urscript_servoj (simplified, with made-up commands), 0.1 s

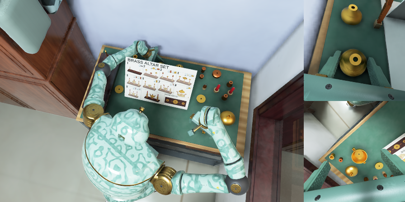R joints 147 50 -90 114 -104 134 -161, 423 -217 335, 0 0 -100, 0 100 0, 110. L joints 87 43 -77 55 -78 72 -92, 698 268 28, 25 -66 -71, -93 -36 1, 57. Torso joints 163. Base. Camera 83 -229 1444, 25 24 -94, 65 -76 -2
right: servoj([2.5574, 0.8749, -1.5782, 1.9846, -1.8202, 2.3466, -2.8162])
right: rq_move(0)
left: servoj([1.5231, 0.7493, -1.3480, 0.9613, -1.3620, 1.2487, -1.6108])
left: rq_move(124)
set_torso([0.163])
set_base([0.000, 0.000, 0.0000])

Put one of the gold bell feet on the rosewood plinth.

right: servoj([2.5576, 0.8753, -1.5778, 1.9856, -1.8198, 2.3466, -2.8155])
left: servoj([1.5539, 0.7895, -1.3498, 1.0230, -1.3747, 1.2651, -1.5706])
left: rq_move(147)
set_base([0.000, 0.000, -0.0002])
